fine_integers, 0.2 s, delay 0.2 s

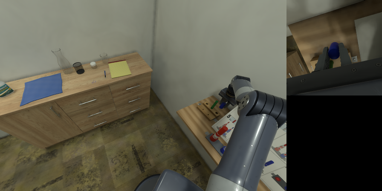R 725 27 81, 14 -7 -99, -47 -88 0, 24. Base. Camera 6 199 732, 54 38 -75, 58 -81 0
72477,2748,8087,30039,-7496,2379,2383,0,0,0

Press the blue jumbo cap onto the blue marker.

69185,4287,17246,30134,-7149,2237,33,7,18,-1
